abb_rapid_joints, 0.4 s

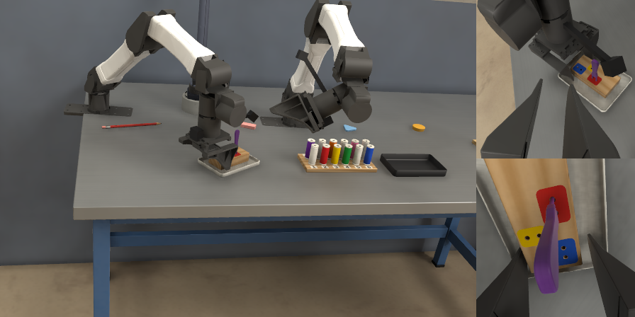R joints 41 48 60 72 89 94, 384 49 19, -1 2 -100, 79 61 1, 66. L joints -5 25 84 76 32 56, 420 167 188, 3 -85 -53, -89 22 -40, 28. Camera 1675 -85 690, -88 12 -45, 8 99 11
T_ROB_R: MoveAbsJ [41.4,48.4,59.6,71.5,88.7,94.0], vmax, fine, tool0;
T_ROB_R: g_MoveTo 65.6;
T_ROB_L: MoveAbsJ [-5.0,25.1,84.3,75.6,32.3,56.1], vmax, fine, tool0;
T_ROB_L: g_MoveTo 27.9;

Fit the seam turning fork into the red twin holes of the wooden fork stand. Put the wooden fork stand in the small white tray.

T_ROB_R: MoveAbsJ [41.4,48.4,59.3,70.9,88.5,94.0], vmax, fine, tool0;
